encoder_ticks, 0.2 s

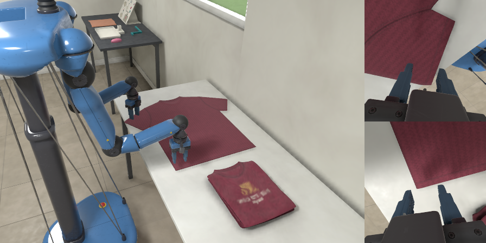R joints 4 7 99 0 -106 -87, 473 -242 65, 0 1 -100, 99 -12 0, 46. L joints 5 -8 115 0 -107 -59, 380 241 62, 0 -1 -100, -81 -59 1, 45. Torso joints 727. Base. Camera 19 -1251 1050, 35 75 -56, 91 -41 2
2095,2125,3179,2054,839,1055,46,2106,1959,3356,2052,827,1379,45,727,0,0,2048

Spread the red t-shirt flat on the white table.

2077,2120,3170,2049,857,1020,46,2116,1944,3359,2052,838,1340,45,727,0,0,2048
